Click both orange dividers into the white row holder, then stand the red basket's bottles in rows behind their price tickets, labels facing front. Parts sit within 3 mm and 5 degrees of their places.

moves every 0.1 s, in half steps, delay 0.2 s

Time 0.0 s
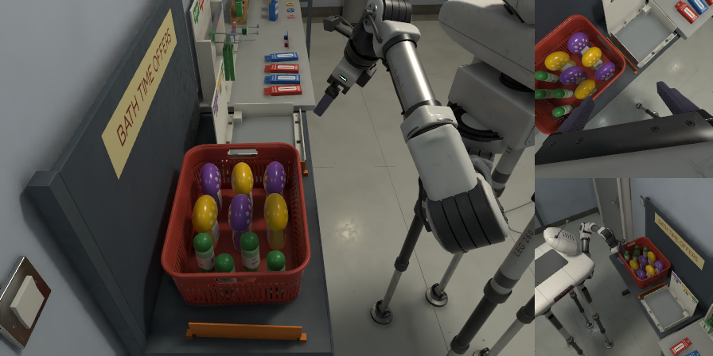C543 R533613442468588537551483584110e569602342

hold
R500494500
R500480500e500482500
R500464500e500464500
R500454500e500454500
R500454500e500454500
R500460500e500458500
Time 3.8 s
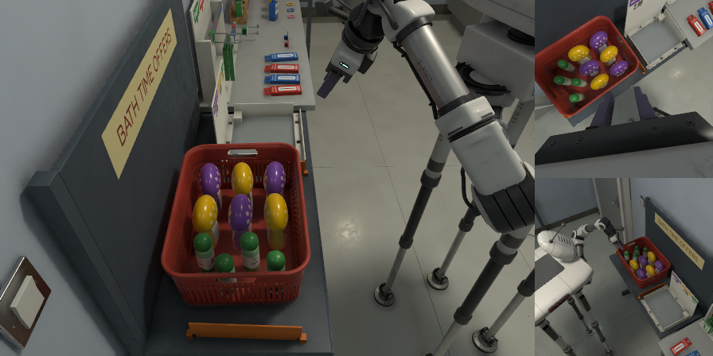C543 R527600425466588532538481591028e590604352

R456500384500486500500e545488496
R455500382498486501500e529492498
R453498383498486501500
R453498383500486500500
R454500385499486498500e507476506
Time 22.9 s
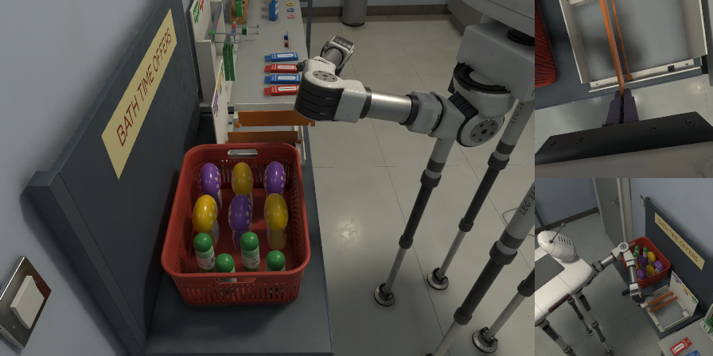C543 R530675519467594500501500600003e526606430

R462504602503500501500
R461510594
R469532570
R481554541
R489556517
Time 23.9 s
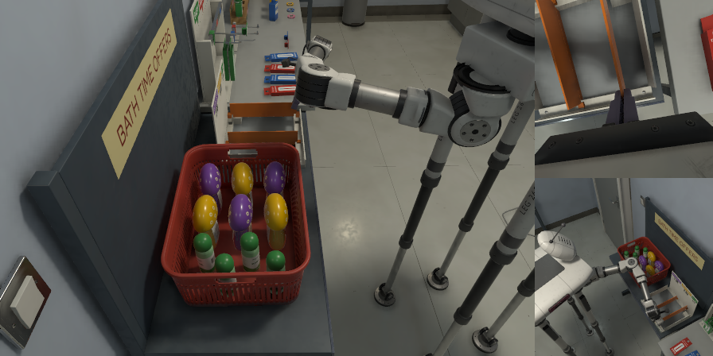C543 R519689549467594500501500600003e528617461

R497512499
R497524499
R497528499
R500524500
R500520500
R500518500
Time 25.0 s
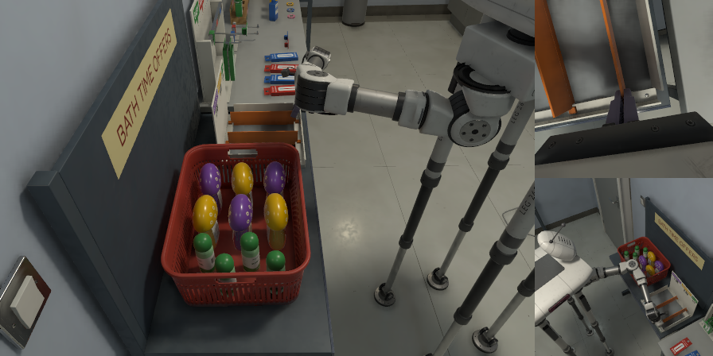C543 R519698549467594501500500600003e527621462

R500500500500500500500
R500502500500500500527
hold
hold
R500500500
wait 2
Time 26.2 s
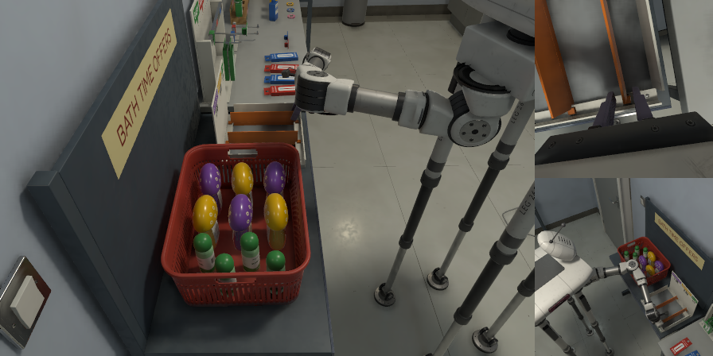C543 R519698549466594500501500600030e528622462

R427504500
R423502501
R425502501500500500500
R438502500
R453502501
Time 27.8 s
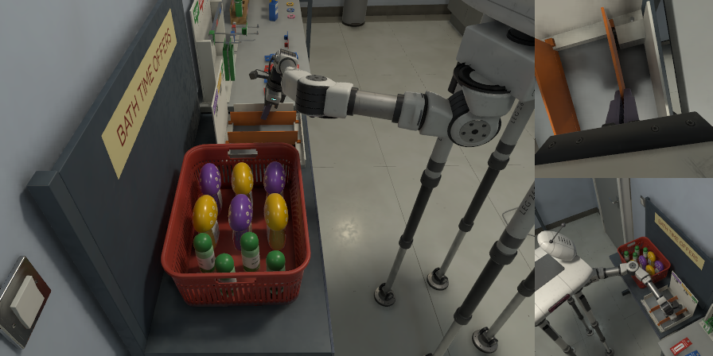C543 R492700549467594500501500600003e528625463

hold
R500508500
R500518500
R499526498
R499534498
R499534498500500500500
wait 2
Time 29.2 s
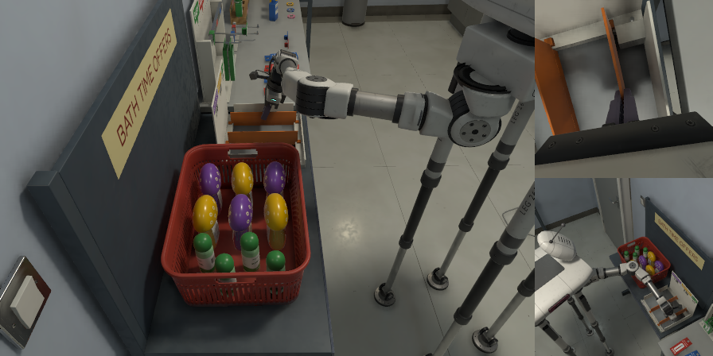C543 R492700549467594500500500600003e527625462

hold
R499492498500500500537
hold
hold
hold
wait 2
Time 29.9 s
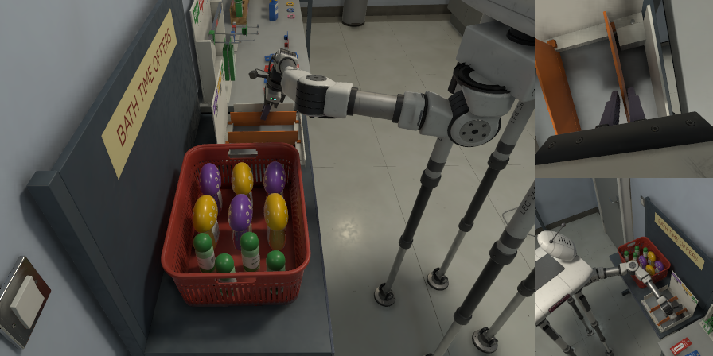C543 R492699549467594500500500600023e527624462

hold
hold
R501474502
R501444502
R500412500
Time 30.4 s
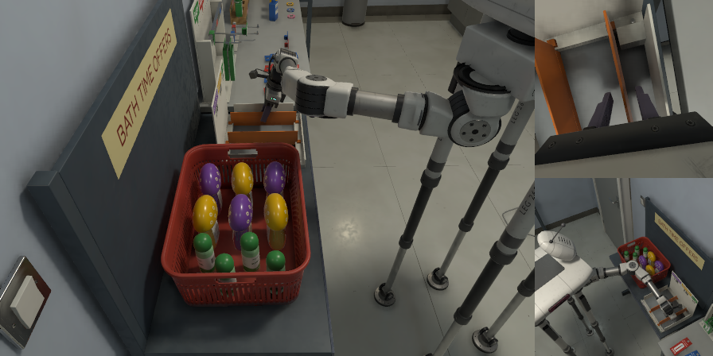C543 R492699549467594500500500600040e527624462

R499394498
R499382492497504499500
R499384481496512500500
R499404447489530500500
R500432415483550500500
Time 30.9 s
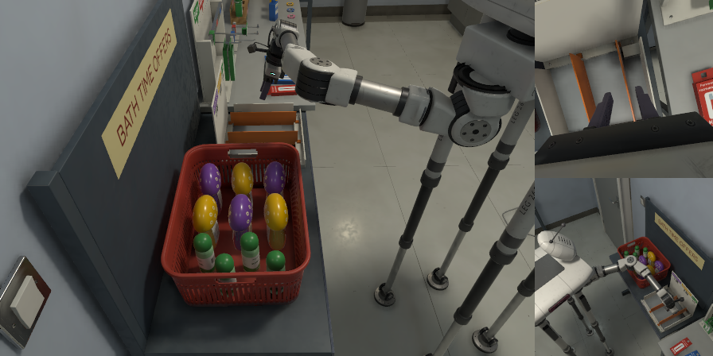C543 R492672548467594500503501600040e528612460

R497466392480562499500
R498490383478568500500
R499500379477570500500
R501502378475570501500
R501502378477570500500
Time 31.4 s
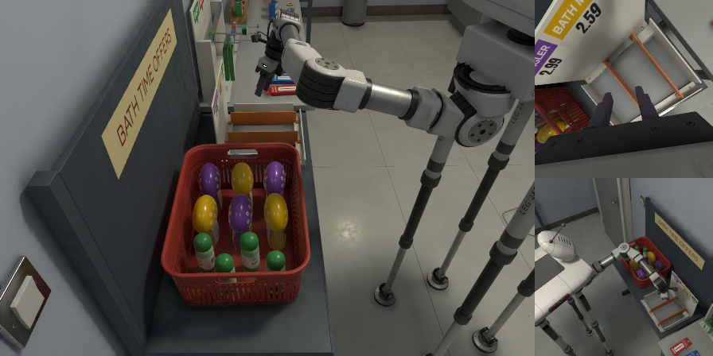C543 R492659523467594502551516585040e527602436

R499502380477570502500
R499502379477570502500
R499500380477570500500
R499500380475570501500
R499502380475570503500
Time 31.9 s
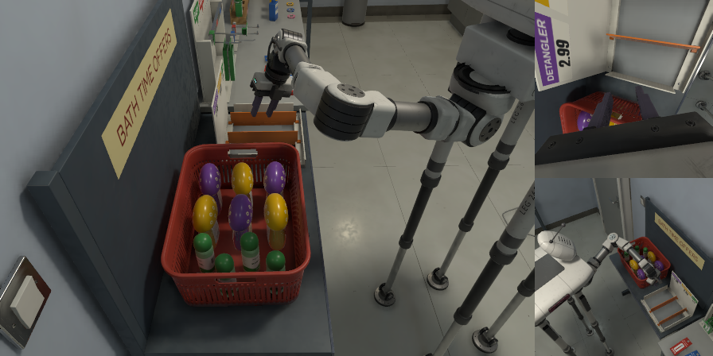C543 R492659494466594504587530538040e534599404

R499500380477570502500
R499500380477570502500
R497500381475570503500
R497502381475570503500
R499502380477570502500
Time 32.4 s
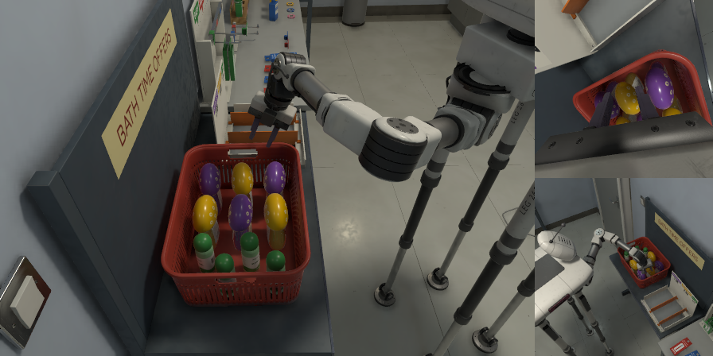C543 R492659461467594505590534472040e551600378

R499504380478572504500
R499506380476572505500
R499508380476570505500
R499512380476570505500
R500516382476570505500
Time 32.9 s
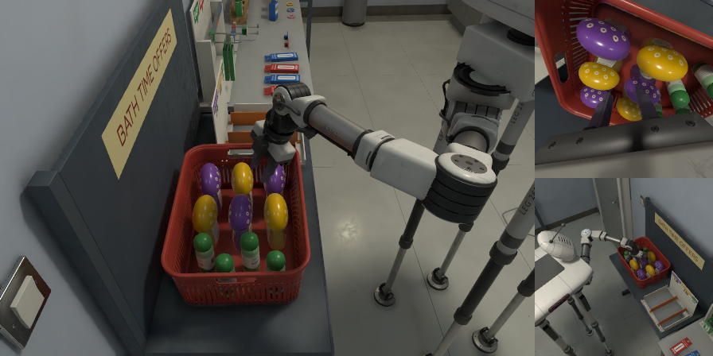C543 R492660429467594507551524417040e573605359

R499518385478568504500
R498518394479564506500
R498516417482550505500
R499510442488534502500
R499506470494518500500
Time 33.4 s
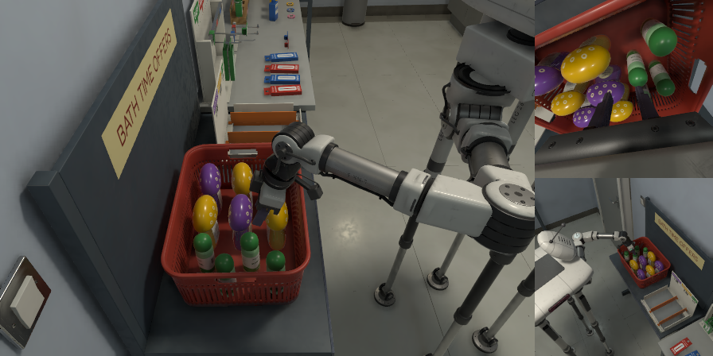C543 R492664396467594509487504401040e590613350

hold
hold
hold
R496518500498500501516
R490536502
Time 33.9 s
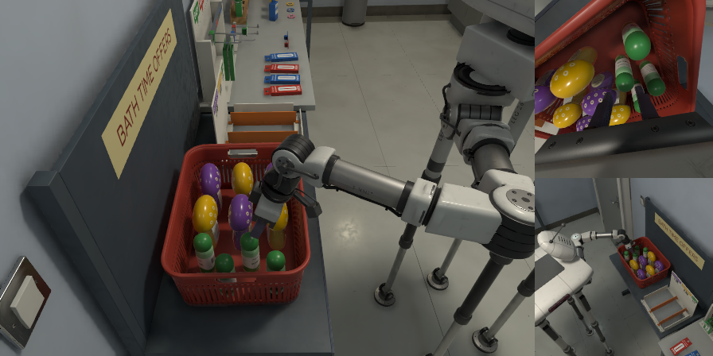C543 R492665390468594509475500403040e593614349

R485548501
R484552502
R482552505
R483548506
R486540503
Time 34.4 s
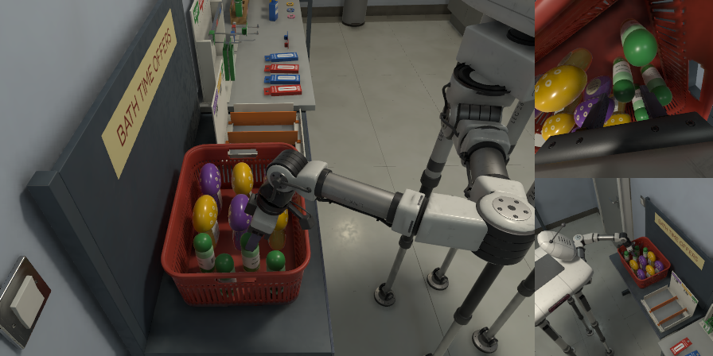C543 R489676391468594508475500403056e591619350

R490530502
R496516501
R498506501
R500500500
hold
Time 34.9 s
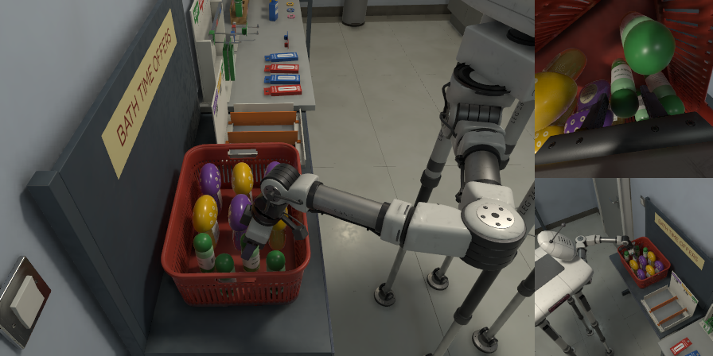C543 R486684392467594508475500403056e587623350

R502496499
R507478497
R516454496
R524432495e524470495
R528418494e528466496
R529416491
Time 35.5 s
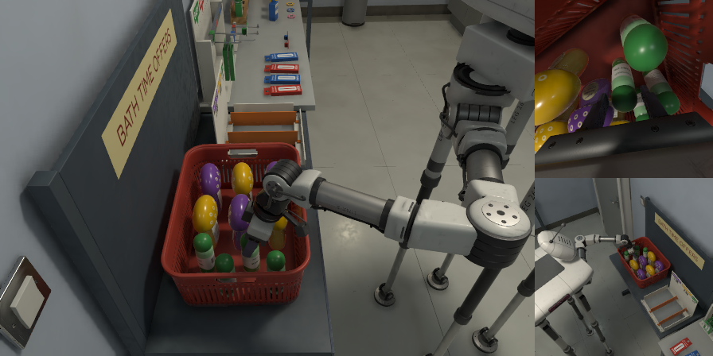C543 R488680391467594508475500403056e589621350

R527418492
R521434494
R516452498
R508476499
R502492499
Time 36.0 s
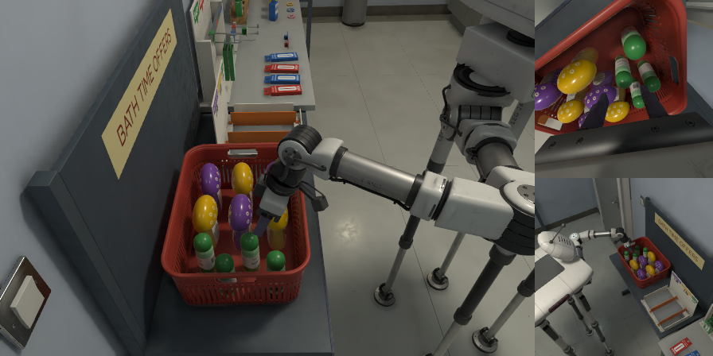C543 R495659389467594508475499403056e596611349

hold
hold
R493522503
R486544503
R481558505
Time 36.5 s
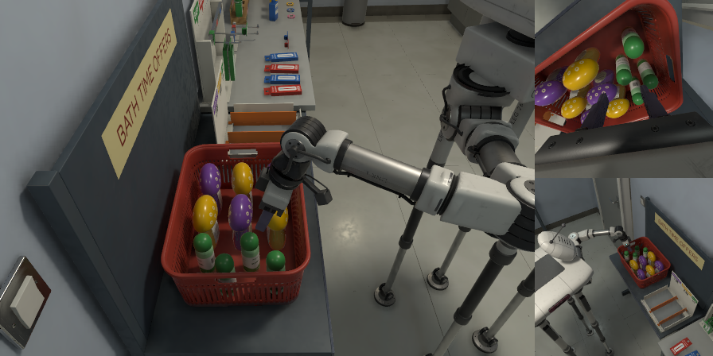C543 R496655389467594508475500403056e597610349

R480560503
R481562505
R481562505
R478560504
R481558505
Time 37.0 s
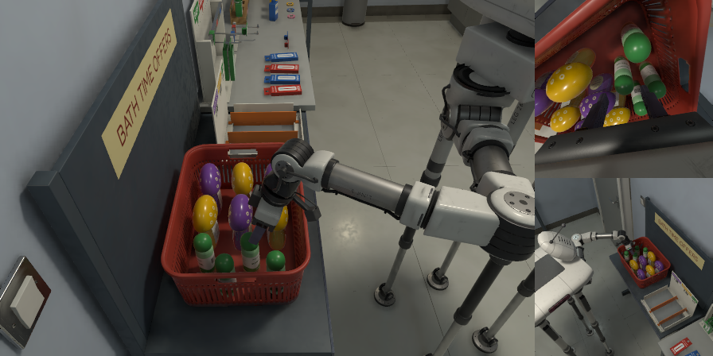C543 R491670390468594508475500403056e593617349

R484548504
R488536502
R493518503
hold
R500500500
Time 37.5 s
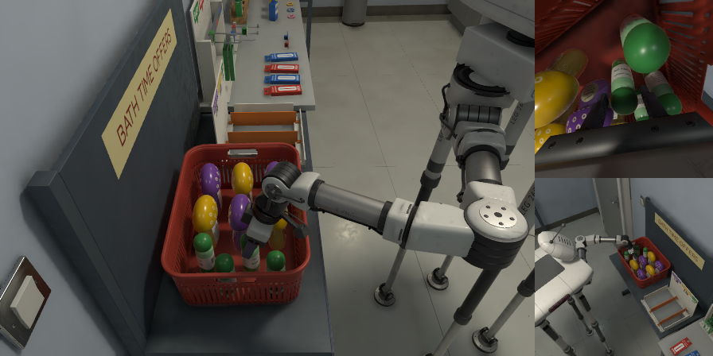C543 R487683391467594508475500403056e588623350

hold
hold
hold
R500500500500500500484
hold
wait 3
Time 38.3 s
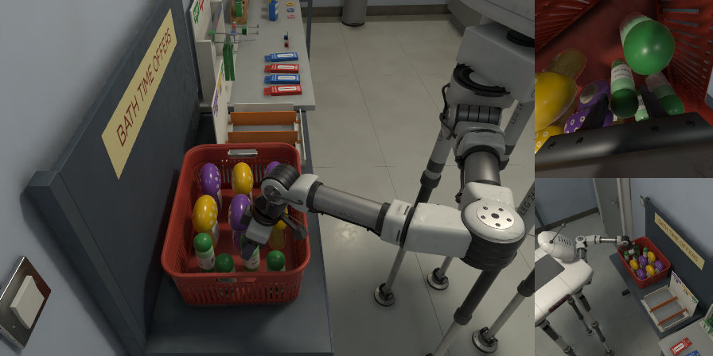C543 R486684391467594508475500403053e587624350

hold
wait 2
R500472500502500499496
R500442500
R500410500
R500390500
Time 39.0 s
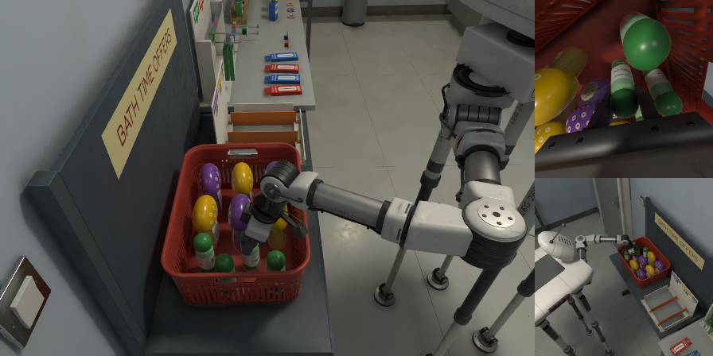C543 R486682391468594508475500403042e587623350

R499378503
R500380511500500500506
R499390537500498500500
R497406565500494500500
R497438593500492500500
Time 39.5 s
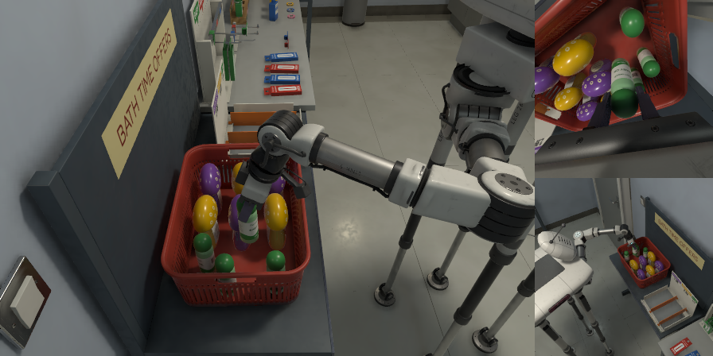C543 R486651393468594509476500403041e587609352

R498470612500490500500
R497490621500488500500
R498498623499488498500
R498500623499490498500e421496545
R498500623500490500500e415508552
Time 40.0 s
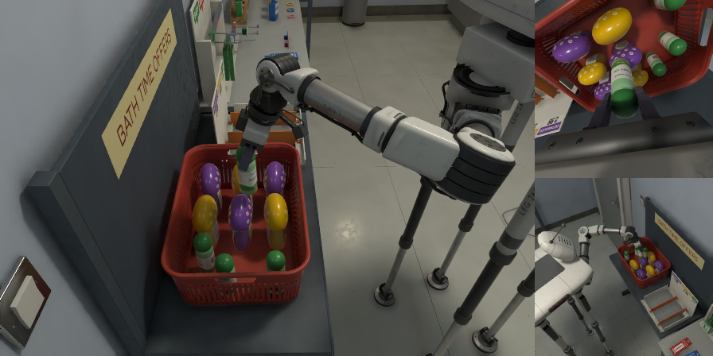C543 R485639420467594505485500401041e576596361

R498502623500490500500e421496562
R499500622500488500500e422498570
R499498622501488502500e420508577
R498500623503490501500e428500585
R498500623500490500500e436488595
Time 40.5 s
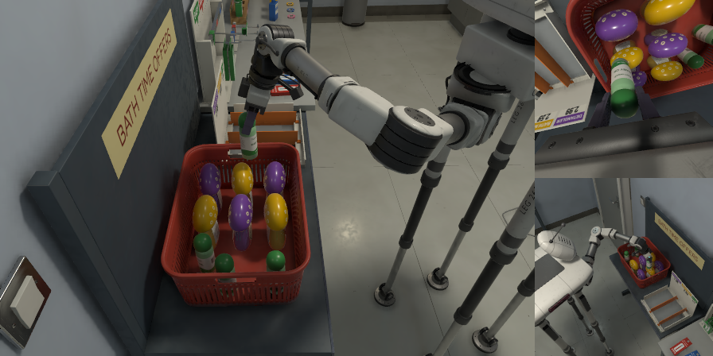C543 R485640450468595502494500400041e555594376

R498498623500488500500
R500498624500488500500e441510604
R499500622501490502500e445522609
R498502623501490502500e457512613
R497502621501488502500
